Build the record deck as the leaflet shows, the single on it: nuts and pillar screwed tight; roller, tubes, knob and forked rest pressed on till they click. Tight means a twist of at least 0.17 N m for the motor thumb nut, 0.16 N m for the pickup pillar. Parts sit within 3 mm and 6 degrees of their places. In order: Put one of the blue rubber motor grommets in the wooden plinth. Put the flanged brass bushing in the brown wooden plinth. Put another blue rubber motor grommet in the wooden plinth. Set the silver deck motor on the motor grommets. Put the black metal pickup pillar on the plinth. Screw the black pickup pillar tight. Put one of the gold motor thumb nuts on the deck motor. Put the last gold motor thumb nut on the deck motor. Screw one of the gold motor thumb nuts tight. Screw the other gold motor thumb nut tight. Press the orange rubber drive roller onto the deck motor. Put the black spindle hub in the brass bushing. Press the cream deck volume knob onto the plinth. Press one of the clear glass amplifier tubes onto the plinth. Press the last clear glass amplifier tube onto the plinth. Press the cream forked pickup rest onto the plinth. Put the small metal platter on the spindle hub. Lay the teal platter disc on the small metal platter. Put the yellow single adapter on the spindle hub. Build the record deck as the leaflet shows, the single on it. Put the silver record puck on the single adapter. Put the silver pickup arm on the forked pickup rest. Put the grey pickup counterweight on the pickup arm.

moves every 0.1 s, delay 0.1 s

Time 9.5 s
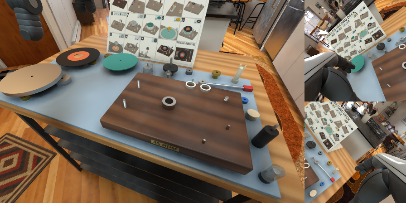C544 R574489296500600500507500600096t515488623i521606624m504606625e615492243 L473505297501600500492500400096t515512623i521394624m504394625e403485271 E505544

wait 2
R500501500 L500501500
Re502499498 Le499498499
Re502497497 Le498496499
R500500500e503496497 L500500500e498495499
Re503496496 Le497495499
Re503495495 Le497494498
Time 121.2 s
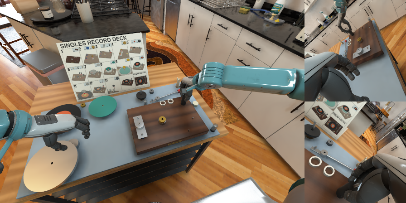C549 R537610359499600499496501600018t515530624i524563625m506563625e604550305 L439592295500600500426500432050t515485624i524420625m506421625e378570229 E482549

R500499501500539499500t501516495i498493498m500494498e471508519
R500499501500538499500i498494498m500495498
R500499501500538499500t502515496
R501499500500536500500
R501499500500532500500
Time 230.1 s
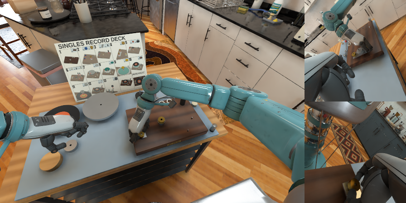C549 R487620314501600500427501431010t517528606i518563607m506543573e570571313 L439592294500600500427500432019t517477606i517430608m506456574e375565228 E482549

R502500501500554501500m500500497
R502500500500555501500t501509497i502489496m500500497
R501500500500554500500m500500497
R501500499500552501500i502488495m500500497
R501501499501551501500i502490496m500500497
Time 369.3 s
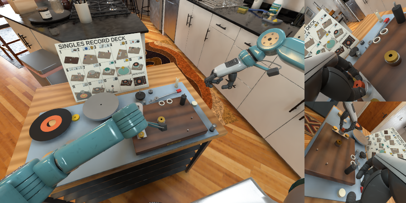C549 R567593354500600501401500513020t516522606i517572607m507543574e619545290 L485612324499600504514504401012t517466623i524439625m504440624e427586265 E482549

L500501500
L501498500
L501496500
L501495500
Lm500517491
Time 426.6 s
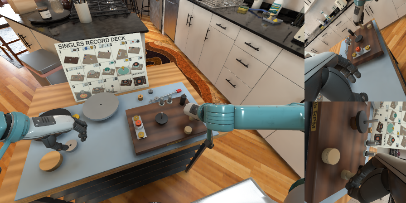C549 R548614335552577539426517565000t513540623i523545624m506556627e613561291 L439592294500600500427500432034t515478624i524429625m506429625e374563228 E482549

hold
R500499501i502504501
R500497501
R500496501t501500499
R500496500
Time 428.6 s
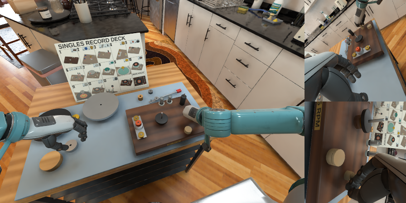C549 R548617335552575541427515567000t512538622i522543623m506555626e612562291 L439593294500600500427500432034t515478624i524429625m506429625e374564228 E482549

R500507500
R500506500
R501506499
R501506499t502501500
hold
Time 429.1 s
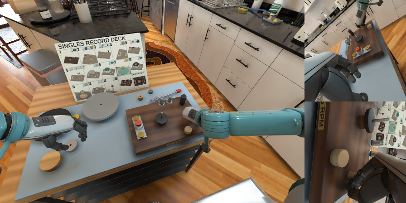C549 R548619335552575541427515566000t512538622i522543623m506554626e612563291 L439592294500600500427500432034t515478624i524429625m506429625e374563228 E482549

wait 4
Rt501501500
hold
Ri503507503
hold
hold
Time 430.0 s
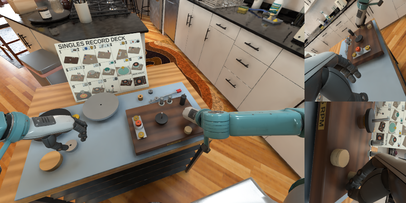C549 R548619335552575541427515566000t511538623i522543623m506555627e612563291 L439592294500600500427500432034t515478624i524429625m506429625e374564228 E482549

hold
R500501500
R500500500
R500499500t502501500
R499498500
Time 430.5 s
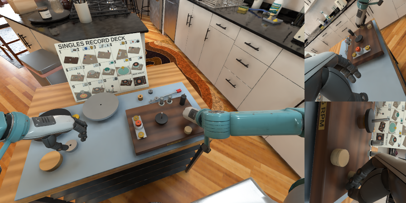C549 R548618334552575541427515566000t512538623i523544623m506557627e612563291 L439592294500600500427500432034t515478624i524429625m506429625e374563228 E482549

R499498501i502506502
hold
hold
R500499501500499497500
R500499501499498494500
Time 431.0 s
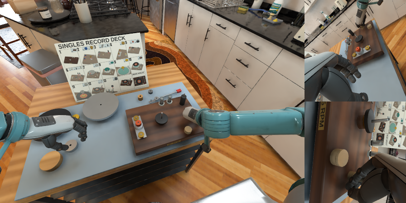C549 R548618334554574541427517566000t512539623i523544623m506558628e611563292 L439592294500600500427500432034t515478624i524429625m506429625e374563228 E482549

R500499501498498491500
R500498501498498490500
R501499501498498491500t502501500i502505502
R501500501498498492500
R501502501499499495500
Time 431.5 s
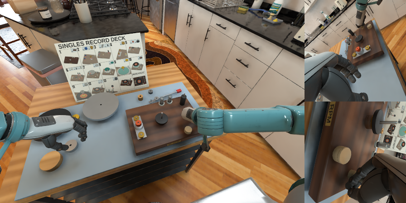C549 R549617335563566541428531562000t513539623i524545624m506558628e607565295 L439592294500600500427500432034t515478624i524429625m506429625e374563228 E482549

R500504500
R500507500
R500508500
hold
hold
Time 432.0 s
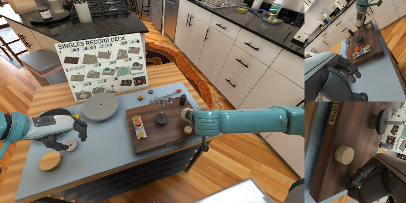C549 R549618335564565541428531562000t512539623i523544623m505556627e606566295 L439593294500600500427500432034t515478624i524429625m506429625e374564228 E482549

R501506500
R501507500
R501508499
hold
hold
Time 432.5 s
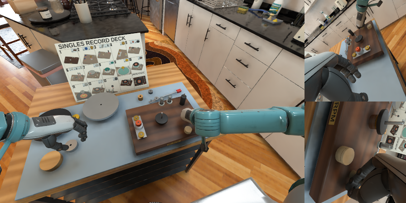C549 R549619335563565541428531562000t512538623i522543623m505555627e607566295 L439593294500600500427500432034t515478624i524429625m506429625e374564228 E482549

R501507500
hold
Rm501495498
Rt501501500i503508503
R501504500
R501502500
R501500500
R501498500
R500497500i502506502
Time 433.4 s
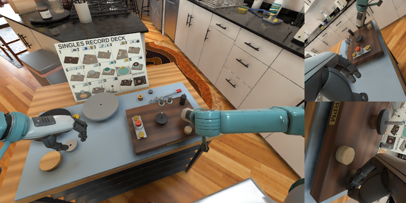C549 R549618335564565541428532562000t512538623i523545624m506557627e607566295 L439592294500600500427500432034t515478624i524429625m506429625e374563228 E482549

R500496500t502506498i501502501m500490496
R500495501t503512496i500499500m499487494
R499495501t503512496i499498499m499486494
Rt502506498i499499499m500488495
Rt501495501i500503501m501493497
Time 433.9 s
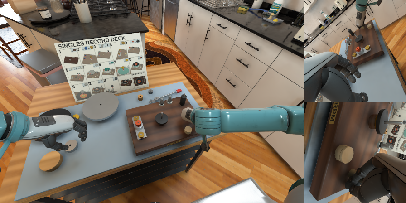C549 R549617334564565540428533561000t513546621i524545624m506557627e606566295 L439592294500600500427500432034t515478624i524429625m506429625e374563227 E482549

Rt501494502i501504502
R499497501m500492497
Rt501500500i500501500m499490496
R499497500501500505500t501507498i499498499m499488495
R500497500501500509500t502511496i498497498m499486494
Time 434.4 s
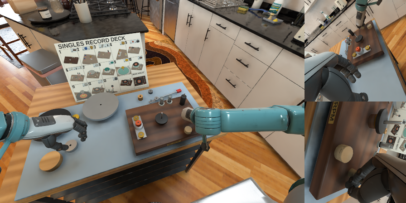C549 R549617335563566541427531562000t513542622i524545624m506556627e607565294 L439592294500600500427500432034t515478624i524429625m506429625e374563227 E482549

R501496499501500511500t502503499i500501500m500491496
R501495499501500512500t502497501i501504502m500494498
R501495499501500511500t502496501
R500494499501500510500
hold
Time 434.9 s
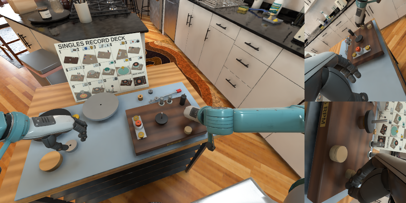C549 R549616335550576542423516562000t513540622i524546624m507558628e614560290 L439592294500600500427500432034t515478624i524429625m506429625e374563227 E482549

R499496499500500503500
hold
Rt501500500
hold
R500495500
R500492500
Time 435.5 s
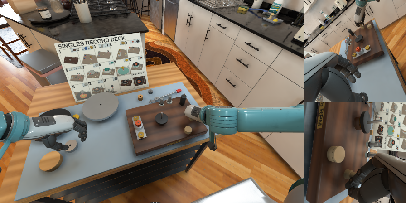C549 R549616335548577541423515562000t513540622i524546624m507558628e615559289 L439592294500600500427500431034t515478624i524429625m506429625e374563227 E482549

R499489500i501503501
R499489499
R499490499t502501501
R499491499
hold
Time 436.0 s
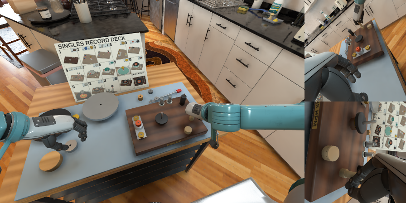C549 R549611335548577542423515562000t513540623i524546624m507558628e615557289 L439592294500600500427500432034t515478624i524429625m506429625e374563227 E482549

hold
hold
hold
R499495500
R499493500
R499492499
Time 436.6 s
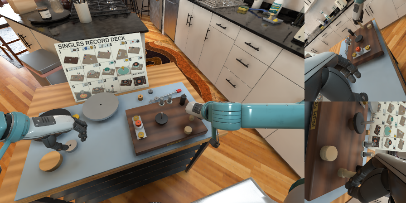C549 R549610335548577541423515562000t513541623i524546624m507558628e615557289 L439592294500600500427500432034t515478624i524429625m506429625e374563227 E482549

R500492499
R500496499t502501500i500501501m499494498
R500496498
hold
Rt502501500m500496498
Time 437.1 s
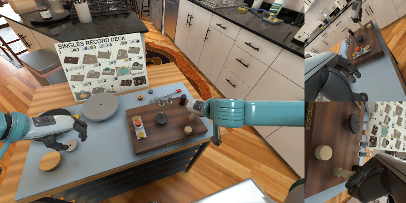C549 R549607335548577542423514562000t513541623i524547625m506553626e616555290 L439593294500600500427500432034t515478624i524429625m506429625e374563227 E482549

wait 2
R500497499
R500494500t502501500
R500491500
R500489500
R501488500497500503500
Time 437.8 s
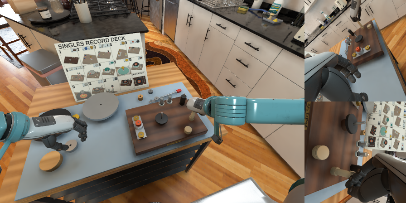C549 R549604335548577542423514562000t514541623i524548625m507551625e616554290 L439593294500600500427500432034t515478624i524429625m506429625e374563228 E482549

R501487501495501506500
R502487501492501509500
R502488502490501512500i500500501
R502488502489501513500t501497500i501504501m500502500
R502489502489501514500t501490501i501512502m500511500
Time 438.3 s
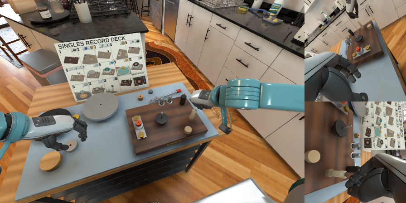C549 R549598335536588530422511561000t514541623i524549625m507551625e621545286 L439593294500600500427500432034t515478624i524429625m506429625e374563228 E482549

R502491502489502515500t501485501i501518501m501518501
R502492502488502514500t501487501i500517501m500515500
R502493502488501514500i499513499
R502494502489501514500i499507498
R502496501491501512500
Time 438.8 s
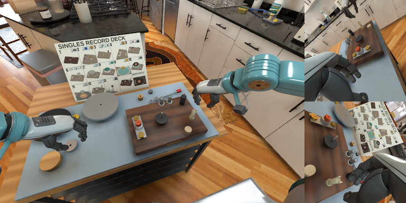C549 R549594335511599510421503562028t515525624i524568626m507569625e625537279 L439593294500600500427500432034t515478624i524429625m506429625e374563227 E482549

R502498501492501509500t500499500
R501499501495501505500
hold
hold
B500501499
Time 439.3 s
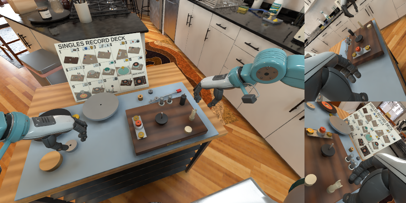C549 R549593335500600500422500563030t515525624i524570625m507570625e626536278 L439593294500600500427500431034t515478624i524429625m506429625e374563227 E482549

B498509490
B496524475
B494537462
B494541458
B495534464
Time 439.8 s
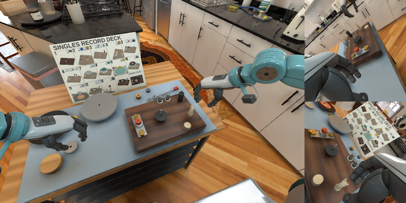C549 R549593336500600500422500563030t515525624i524570625m507570625e625536275 L439592294500600500427500431034t515478624i524429625m506429625e373564229 E482549

B497520479
hold
R502501501500500501500
hold
hold
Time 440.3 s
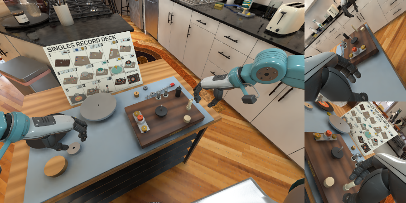C549 R549593335500600500422500563030t515525624i524570625m507570625e626536278 L439592294500600500427500432034t515478624i524429625m506429625e374563227 E482549

hold
hold
hold
Rt500499500i500502501m500499500
Rt500491502i499510503m499491494
Rt499478502i496522502m498481479
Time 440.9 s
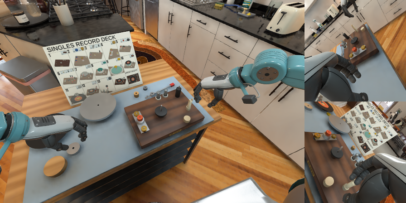C549 R549593335500600500422500563033t515522625i524574627m506567624e626536278 L439592294500600500427500432034t515478624i524429625m506429625e374563228 E482549

Rt500470499i494527499m499476461
Rt500474497i493524496m501485460
Rm501496476
Rt500493498m501498491
Rm500500495
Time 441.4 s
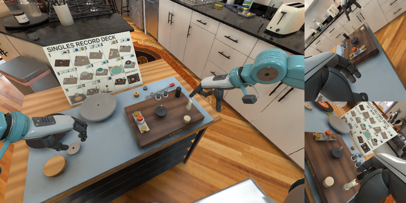C549 R549593335500600500422500563070t515489623i516605624m506544578e626536278 L439592294500600500427500432034t515478624i524429625m506429625e374563228 E482549

hold
Lt500501501i499498501m500501500
Lt500508502i498490502m499508496
Lt500520502i496478502m499524477
Lt500528499i494474499m500524462
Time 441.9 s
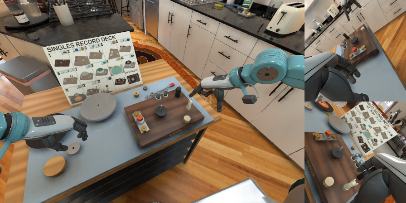C549 R549593335500600500422500563072t515488623i516605624m506544574e626536278 L439592294500600500427500432043t515487626i522416628m504441617e374563228 E482549

Lt500526497i494478496m502515462
Li495488496m501505477
Lm500502490
Lm500501494
Lm500500496
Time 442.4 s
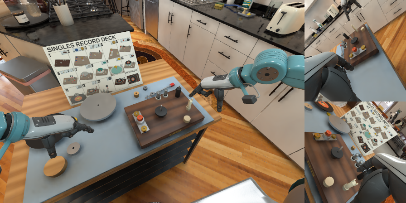C549 R549593335500600500422500563072t515488623i516605624m506544574e626536278 L439592294500600500427500432071t515512623i515395624m506457578e374563228 E482549

hold
hold
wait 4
R493501502500501500500t501508501i500497501 L497501505500498500500t500496501i500510502
R484502505499503501500t500514501i499491501 L494502511499496499500t500491501i500516501
R475503508498504501500t500514499i499489501 L492503516498493498500t500488501i500516496
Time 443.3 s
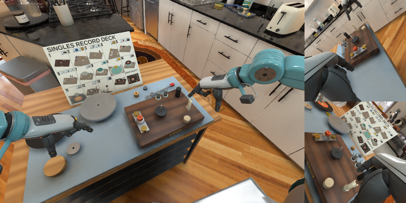C549 R546593336499600500423500564062t515496624i515601625m506544574e624538281 L437593297501600500429500429062t515508624i515404625m506457575e374564228 E482549

R469504511498505502500t500512494i500488499 L490504520498492498500t500488500i500513489
R464504512498507502500t500512487i500488491 L487505524498490498500t500489494i501512484
R460505513498507502500t501511485i501487484 L486506527498489498500t500488487i501510488
R458506513498507502500t501509489i501489485 L485506528499488498500t500489484i501510494
R458507513498507502500t501511494i501490491 L485507528499488497500t501490488i501509499
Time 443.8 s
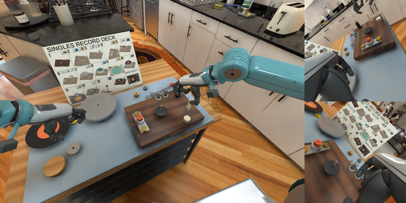C549 R526596342495600495431500573030t516516609i516578610m506544574e611553296 L431596309505600496444500417031t516487613i516426608m506457575e377566233 E482549

R458507513499508503500t501510497i501490497 L485507528499488497500t501488494i500505500
R458507513499508503500t501510499i501490500 L485508528499489497500t501490498i500505500
R458508513499507503500t500499499i500499499 L485508528499489497500t501490499i501505500
R459509513498507503500t500502499i501496498m500500498e462513518 L485509528499488497500t500500499i501505498m500500499
R459509513498507503500t500497500i501496500m501500500 L485509528499488497500t500505500i501502500
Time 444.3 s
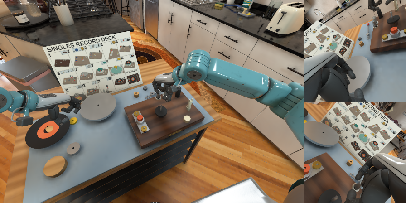C549 R504600350490599492442500582017t517525606i517569607m506544574e591564308 L423600325513599495463500407013t517474606i518435608m506457574e381568240 E482549

R459509512499507503500t500502501i500496501m500500501 L485510528499488497500t501500500i500501500
R459510512499507503500t501503501 L485511528500488498500t501497500
R459511513499507503500 L485512528500488498500t500496500
R459512513499507503500t500502499i500497499 L485513528500488497500t499498499i500502499
R460513512500507503500t500506497i501492497m500500497 L485515528500488497500t500492497i501508496m500500498
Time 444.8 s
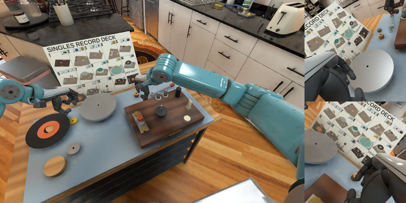C549 R481606356483598490453501588011t518528607i518564608m506544574e568569314 L415606340519598496484499401012t517473606i518436608m506457574e387570248 E482549

R461515512500507503500t500500499i500499500m500499500 L485516527500489497500t500498500i500499500m500500501
R461516512499507503500t500500501i500503501m500500501 L486518525501489497500t500498500i500501500m500500501
R463518511499507503500 L488519522501491498500t500502501i499496502
R467519510500506503500 L490519518501492498500
R474521509501505502500 L493518513501494499500
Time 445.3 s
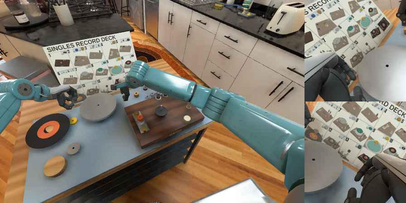C549 R461615362478597491465501593010t517530607i518565608m506544574e547572312 L408616352525597500502500400009t517470606i518436607m506457574e394571256 E482549

R481521507501504502500 L496517509501496500500
R488519504e485501496 L497515505500498500500
R494515502500501501500 L499512503500499500500
R498508502 L500506501
L500503500
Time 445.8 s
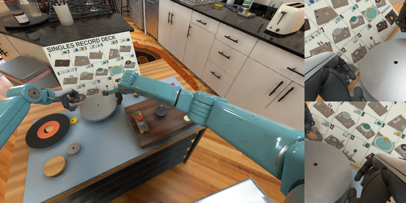C549 R454623364475597491468500595010t517530607i518565608m506544574e538573310 L407623355526597501506500400009t517471606i518436608m506457574e398573259 E482549

hold
L500500500
hold
hold
L500499500
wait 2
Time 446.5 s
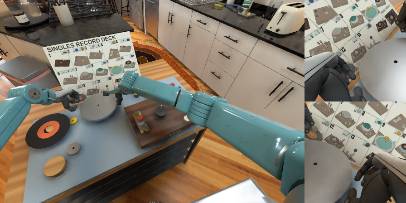C549 R454623365475597492468500595010t517530607i518565608m506544574e539573310 L407623355526597502506500400009t517471606i518436608m506457574e398573259 E482549

hold
R500504500 L500504500
R501508500 L501509500
R501514499 L501515500
R500519499 L500519500
R499517500 L500517500
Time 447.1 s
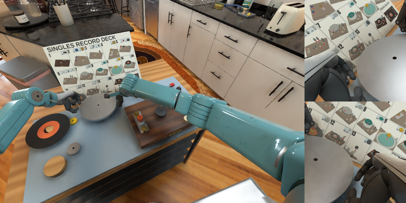C549 R455629365475597492468500595010t517530607i518565608m506544574e538575309 L407629355526597501506500400009t517471606i518436608m506457574e400574259 E482549

R499512500 L501511500
R499507500 L501507500
R499505499 L502504500
R496502499 L504502500
R494501498 L507501500
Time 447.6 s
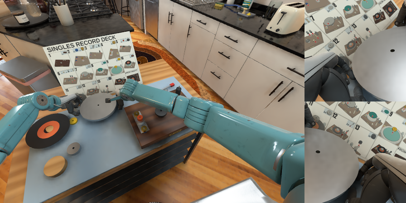C549 R454633364475597492468500595010t517530607i518565608m506544574e535576307 L408633355526597502506500400009t517471606i518436608m506457574e401575260 E482549

R492499497 L508500501
R492500497 L508500501
L506500500
hold
R499499499
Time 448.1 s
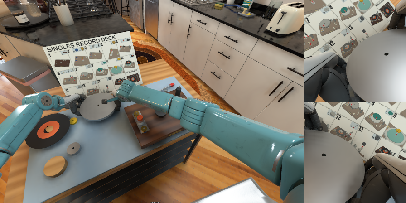C549 R451633363475597492468500595010t517530607i518565608m506544574e533575307 L411633355526597502506500400010t517471606i517435608m506457574e402576259 E482549

Ri499499500
R499498500 L500499500
R499492500 L500492500
R500484500 L501484500
R504473498501501500500 L505473501501501500500e490492499
R510466496500502500500 L511466500500503500500e489489500
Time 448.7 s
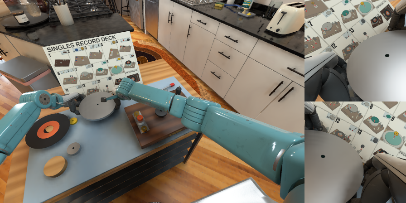C549 R451629363476597492469500595011t517529607i517565608m506544574e534575307 L412629355526597501506500400010t517471606i517435608m506457574e401576259 E482549

R519466493500504500500i500499499 L519467500500505500500t501499500
R525470490500506500500t501501499e531499508 L526471499500506499500
R530475488500507500500e533500506 L531476499500507500500
R533479488500508500500t502501499 L533480499500508500500t502499500
R535483487499508500500 L535484499500509500500
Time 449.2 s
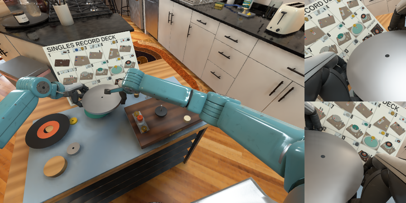C549 R465613358474597495480499598010t517529607i518565608m506544574e552575311 L425613355526597499495500400010t517471607i517435608m506457574e399572260 E482549

R536485486499508500500t502501499 L536486499499509500500
R536487486500509500500 L538487499499509500500
R536489486500509499500 L538488499500509500500
R536490486500509499500 L539491499500509500500t502499499
R537491486499509500500e530498495 L539493498500509500500
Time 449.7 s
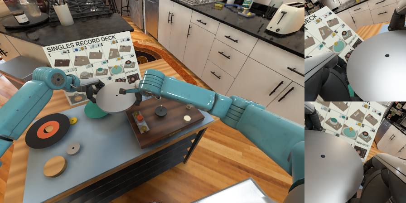C549 R485607351474597500496499600010t517529606i518565608m506544574e569577309 L445607354525597494478500402010t517471607i517435608m506457574e405571266 E482549

R537492486499509500500 L540493498500509500500i500501499
R537493486500509500500 L541493499500509500500
R537495485500509500500 L541495499500509500500
R537495485500510499500t502501499i500499500 L542496498500509500500i500501500
R537496486500510499500 L542497498500509500500
